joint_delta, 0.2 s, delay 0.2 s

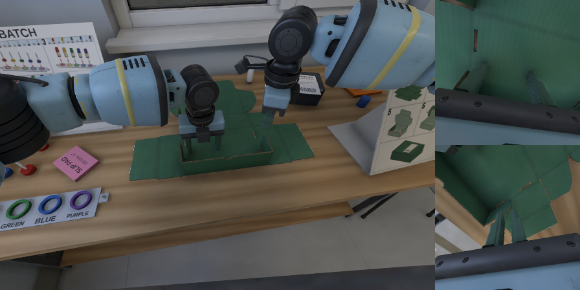R joints 130 33 -93 94 95 -90 -12, 546 -153 870, 0 0 -100, 95 -30 0, 13. L joints 123 11 -100 80 91 -80 74, 547 16 775, 1 0 -100, 9 -100 0, 70. Torso joints 310. Base. Camera 216 -4 1204, 62 -4 -79, -6 -100 0

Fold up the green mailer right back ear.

R495480479327495511672489 L487496492491492512499501 T499 B500500500
